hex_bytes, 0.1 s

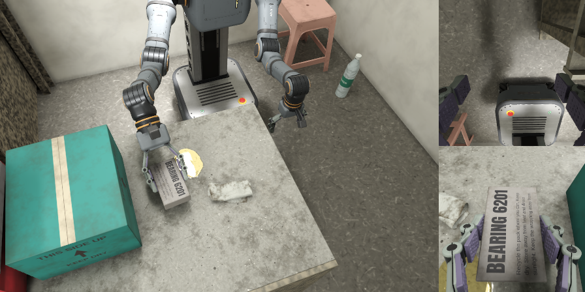R -126 748 378, 34 56 -76, -91 0 -41, 70. L 261 997 738, 0 100 0, -95 0 -32, 106. Camera 1590, 1 84 55, 100 -1 0

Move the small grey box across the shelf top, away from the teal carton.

7DC7167BE8487E97DA639800800800800800800000
